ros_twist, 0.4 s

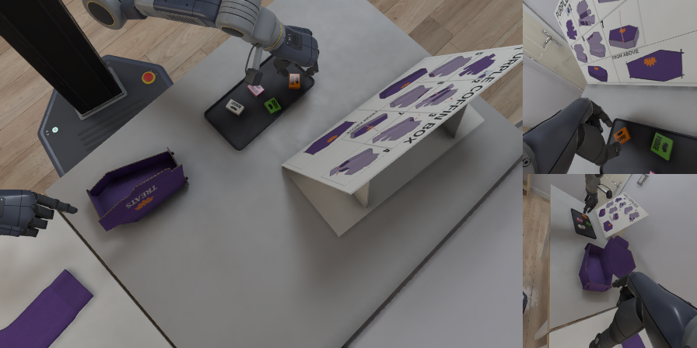R 414 -142 102, 5 8 -100, 51 85 9, 71, tips 15 -12 123, 15 105 124, 6 43 74, -10 40 66, -22 39 59. L 411 434 48, -6 4 -100, -56 -83 0, 17, tips 15 -24 124, 15 -69 125, 6 -44 74, -9 -41 66, -21 -39 60. Base. Camera 758 126 916, -22 14 -97, 54 84 0

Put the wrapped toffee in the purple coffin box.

right_twist: {linear: {x: 0.000, y: 0.000, z: 0.000}, angular: {x: 0.00, y: 0.00, z: 0.00}}
right_gripper: {position: 0.071}
right_thumb: {thumb_x: 0.000, thumb_y: 0.000, thumb_z: 0.000}
right_index: {index_x: 0.000, index_y: 0.000, index_z: 0.000}
right_middle: {middle_x: 0.000, middle_y: 0.000, middle_z: 0.000}
right_ring: {ring_x: 0.000, ring_y: 0.000, ring_z: 0.000}
right_little: {little_x: 0.000, little_y: 0.000, little_z: 0.000}
left_twist: {linear: {x: -0.002, y: 0.003, z: -0.037}, angular: {x: 0.00, y: 0.00, z: 0.03}}
left_gripper: {position: 0.018}
left_thumb: {thumb_x: 0.000, thumb_y: 0.000, thumb_z: 0.000}
left_index: {index_x: 0.000, index_y: 0.000, index_z: 0.000}
left_middle: {middle_x: 0.000, middle_y: 0.000, middle_z: 0.000}
left_ring: {ring_x: 0.000, ring_y: 0.000, ring_z: 0.000}
left_little: {little_x: 0.000, little_y: 0.000, little_z: 0.000}
cmd_vel: {linear: {x: 0.000, y: 0.000}, angular: {z: 0.000}}
